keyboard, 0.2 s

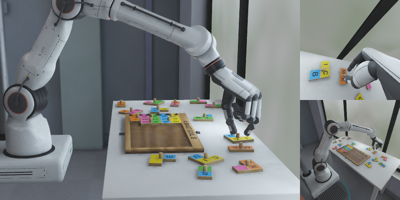R 274 380 1306, -1 100 1, 93 1 -37, 7, tips 21 46 177, 23 87 178, 8 62 106, -14 57 94, -30 56 85. Base. Camera 448, 0 22 98, 100 0 0

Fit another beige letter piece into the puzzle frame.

> d2 f5 s2
